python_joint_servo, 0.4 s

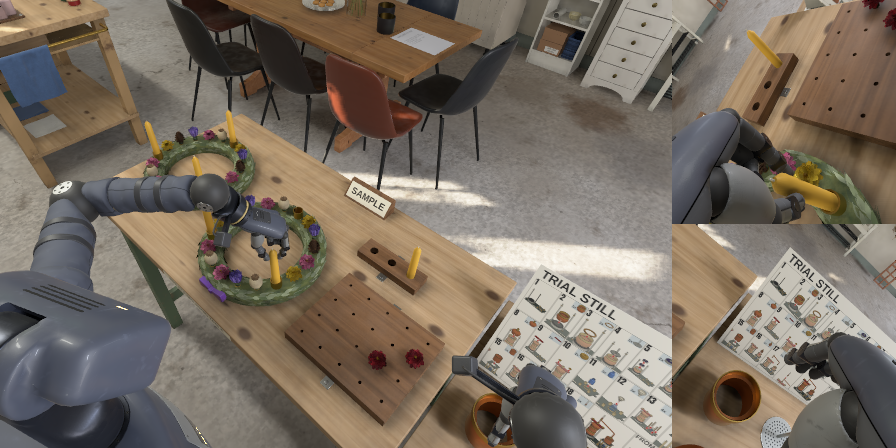R joints 91 82 -66 120 80 -83 37, 469 -363 216, 0 0 -100, 100 0 0, 96, tips 15 -12 123, 21 106 124, 4 106 125, -13 107 122, -28 104 102. L joints 74 63 -63 125 77 -70 22, 472 183 126, 0 0 -100, -78 62 0, 6, tips 15 -32 124, 15 -61 125, 7 -45 63, -10 -42 56, -22 -41 51. Torso joints 652. Base. Camera 104 -287 869, 53 42 -73, 65 -76 4
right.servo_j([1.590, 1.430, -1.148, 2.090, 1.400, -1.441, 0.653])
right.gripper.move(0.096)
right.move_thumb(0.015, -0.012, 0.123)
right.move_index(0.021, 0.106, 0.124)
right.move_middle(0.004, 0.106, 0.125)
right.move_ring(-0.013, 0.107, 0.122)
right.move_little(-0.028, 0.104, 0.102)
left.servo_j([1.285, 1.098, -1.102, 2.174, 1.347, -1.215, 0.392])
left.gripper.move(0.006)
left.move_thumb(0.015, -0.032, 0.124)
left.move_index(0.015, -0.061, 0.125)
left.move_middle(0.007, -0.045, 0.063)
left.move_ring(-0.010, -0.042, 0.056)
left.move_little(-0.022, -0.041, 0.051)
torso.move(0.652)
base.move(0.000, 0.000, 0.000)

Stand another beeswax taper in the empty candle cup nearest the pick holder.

left.servo_j([1.289, 1.096, -1.099, 2.173, 1.351, -1.220, 0.391])
left.gripper.move(0.005)
left.move_index(0.016, -0.062, 0.125)
left.move_ring(-0.011, -0.042, 0.056)
left.move_little(-0.021, -0.041, 0.051)
